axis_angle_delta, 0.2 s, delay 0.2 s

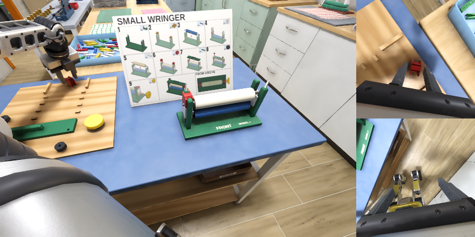R 297 -168 1120, 0 0 -100, 0 -100 0, 110. L 347 734 905, 1 34 -94, 100 -4 -1, 40. Base. Head 32 47. Camera 107 42 1266, 58 36 -73, 53 -85 0

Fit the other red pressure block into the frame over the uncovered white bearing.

right position: 0.0 0.0 0.0
left position: 0.0 0.0 0.1; rotation: -0.88 -0.48 -0.02 0.5; gripper: 0.9
base: 0.0 0.0 0.0
